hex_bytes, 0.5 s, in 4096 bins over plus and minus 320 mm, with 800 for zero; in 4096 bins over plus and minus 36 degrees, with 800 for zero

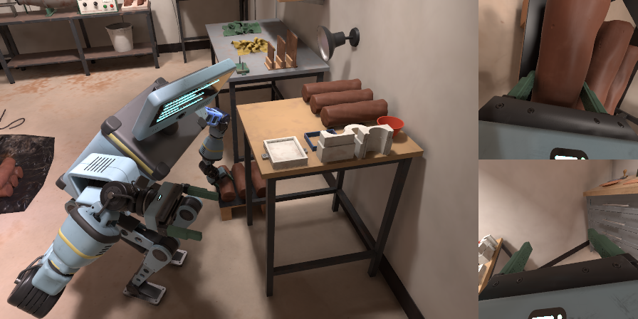R -99 558 558, 97 8 -24, -25 4 -97, 110. L -139 1343 1602, 43 84 34, 85 -50 17, 82. Base. Camera 1507, -2 59 81, 100 4 0

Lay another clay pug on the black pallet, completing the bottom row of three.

8008008008008008000008007FC81C8168057FF1EA800800800
